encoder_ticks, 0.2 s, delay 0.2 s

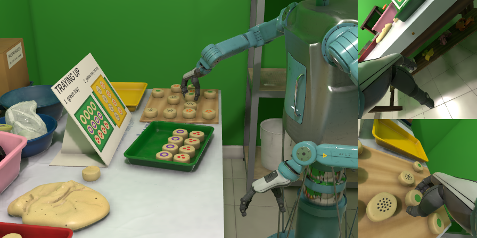R joints 31 67 -42 117 26 -86 94, 449 -421 824, 0 0 -100, 64 -77 0, 46, tips 15 16 124, 21 76 125, 4 77 125. L joints -31 28 -14 129 -9 -52 36, 275 240 695, 0 0 -100, -100 0 0, 96, tips 15 12 123, 21 -106 124, 4 -106 125. Torso joints 277. Base. Camera 560 1309 1449, -3 -92 -39, -100 4 -1
2399,2815,1566,3381,2340,1072,3121,46,15,16,124,21,76,125,4,77,125,1701,2367,1892,3517,1947,1459,2455,96,15,12,123,21,-106,124,4,-106,125,277,0,0,2048

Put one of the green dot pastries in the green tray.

2489,2783,1540,3434,2371,1050,3006,29,15,24,123,21,70,124,4,73,124,1701,2367,1892,3518,1947,1458,2455,96,15,12,123,21,-106,124,4,-106,125,277,0,0,2048
